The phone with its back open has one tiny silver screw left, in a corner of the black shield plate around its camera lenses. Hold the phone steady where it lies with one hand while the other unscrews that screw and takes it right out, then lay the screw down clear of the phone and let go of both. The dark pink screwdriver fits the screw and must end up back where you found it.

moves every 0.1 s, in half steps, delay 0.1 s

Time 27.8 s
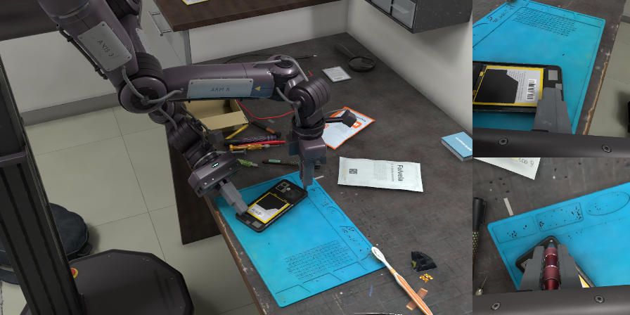C538 R531706490500600500538500408015e449636478 L497713473559551437427500432000e424632568

R498510502500404500500
R498510500502404500500
R498510500502404500500 L496512504
R498508502500404500500
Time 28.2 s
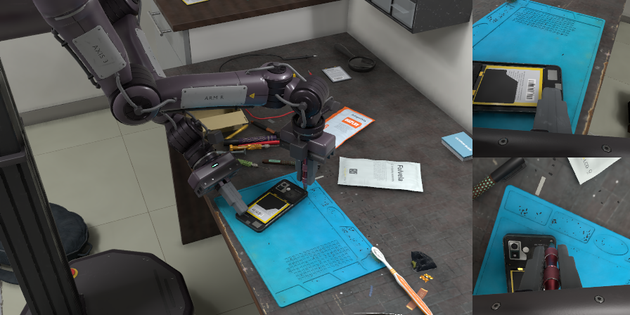C538 R531706490500600500589500455015e446638472 L497713473559551437427500432000e424632568

R498508502500404500500 L496510504
R498508502502406500500
R498508502502406500500
R496508502502404498500
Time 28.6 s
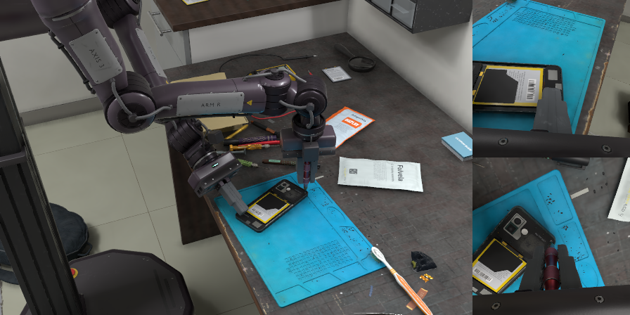C538 R531706490500600500597500525015e445639468 L497713473558551437427500432000e424632568

R496508502502404498500
R496508502500406500500
R496506502500406500500
R496506502500404500500
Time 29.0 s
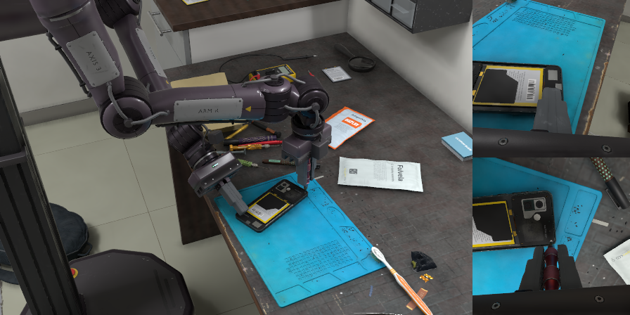C538 R531706490500600499557500582015e444639465 L497713473558551437427500432000e424632568

R496508502500404500500 L494508505
R496506500502406500500
R498506500502406502500 L496508504
R496506502500404500500
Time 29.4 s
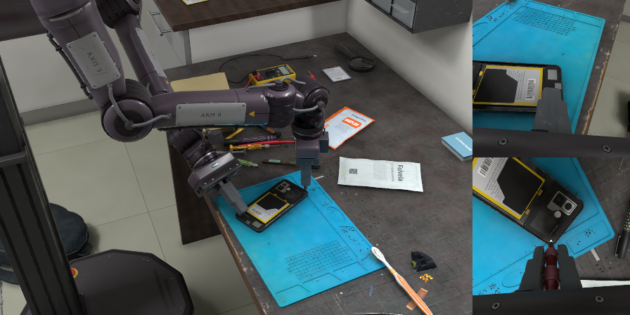C538 R531706490501600500489500599015e446639463 L496713473558551437427500432000e424632568

R496506502500404500500
R496506502500404500500
R498506502500406500500
R498506502500406500500 L496510504
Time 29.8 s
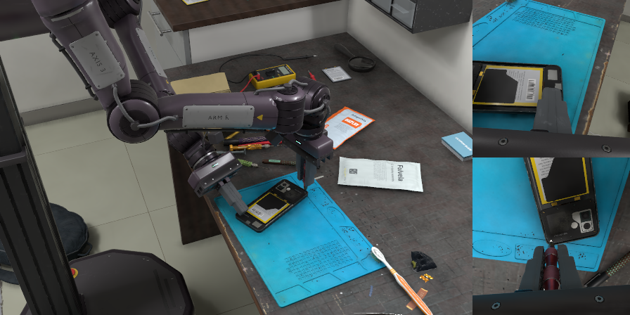C538 R531706490500600500427500568015e450637460 L497713473558551437427500432000e424632568

R498508502500406500500
R498506502500404500500
R498506500502404500500
R498506500502404500500
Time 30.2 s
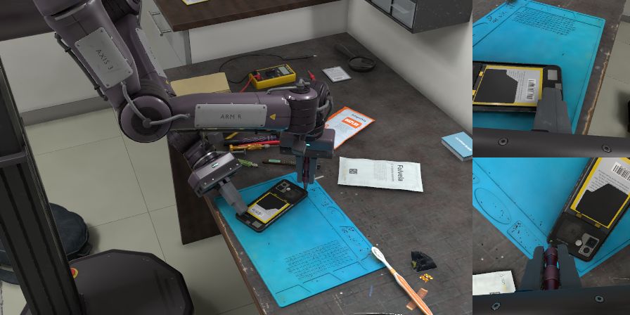C538 R531706490500600500400500503015e457634456 L497713473558551437427500432000e424632568

R498508502500406498500
R498506502500406498500
R498506502500406500500
R498508502500404500500
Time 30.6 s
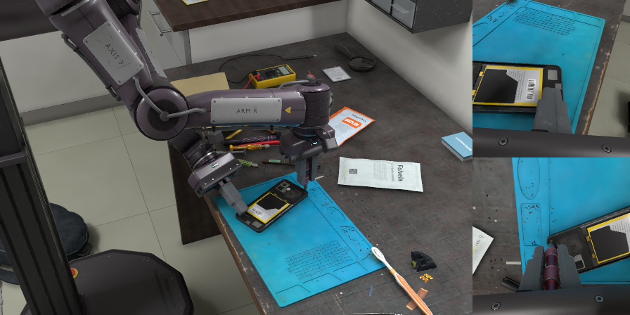C538 R531706490500600500422500437015e465630450 L497713473558551437427500432000e424632568

R498508502500404500500
R498508502502406498500
R498508502502406498500
R498508504500406500500
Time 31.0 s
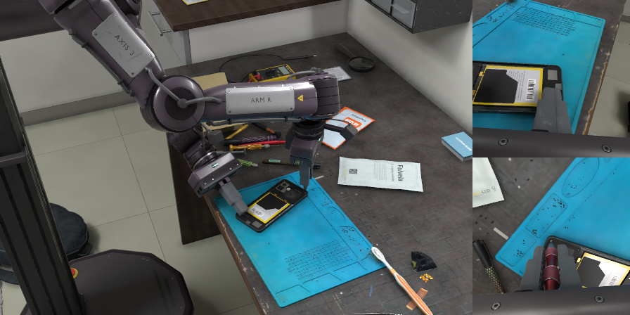C538 R531706490500600500483500402015e471625446 L497713473558551437427500432000e424632568

R498508504500406500500
R498508504502404500500
R498508504502410498500
R498508502502442498500
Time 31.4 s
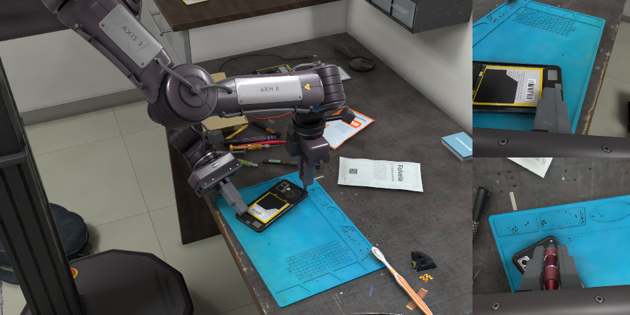C538 R531706490500600499551500414015e475620443 L497713473558551437427500432000e424632568

R498508504502476500500
hold
hold
R498496504
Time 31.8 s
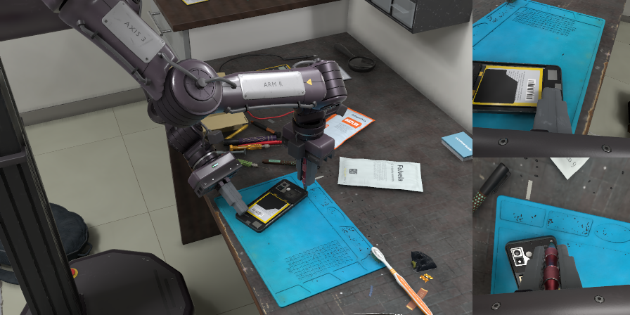C538 R531706490499600499566500425015e476619443 L497713473558551437427500432000e424632568

R498486502502508498500
R498486502502546498500
R496492500500586500500e483518512
R496496500500604500500e482524520 L492508505
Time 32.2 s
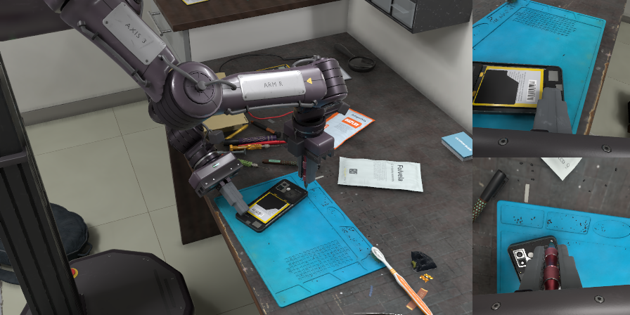C538 R531705490500600500545500411015e474621443 L497713473558551437427500432000e424632568

R496498500500606500500
R498498500500606500500 L497510506
R498498500500608500500 L497510506
R498500500500608500500e478522524
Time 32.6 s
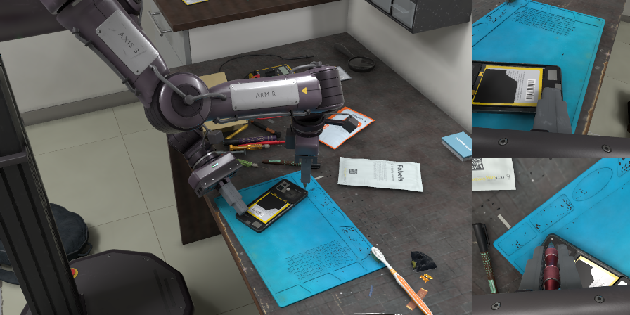C538 R531704490500600500466500406015e469626446 L497713473558551437427500432000e424632569

R498500502500606500500
R496498500500606500500
R498498500500608500500
R498498500500608500500e469522531
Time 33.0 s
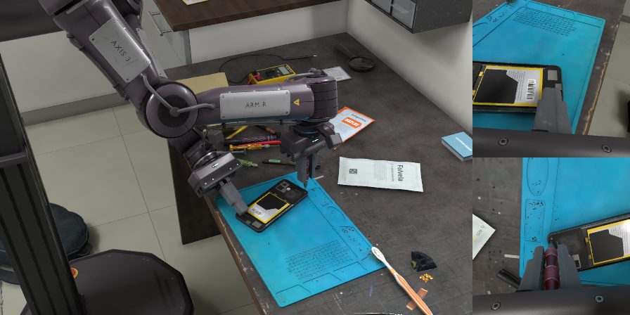C538 R531704490500600500408501461015e463631451 L497713473558551437427500432000e424632569

R496498500500606500500
R496498502500606500500
R498498502500606500500
R498498500500606500500
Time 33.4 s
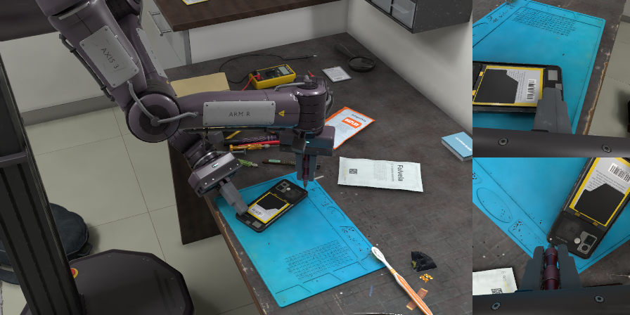C538 R531704490500600500409500541015e455636458 L497713473558551437427500432000e424632568

R498500500500606500500
R498500502500606500500
R498498502500604500500
R498498500500606500500
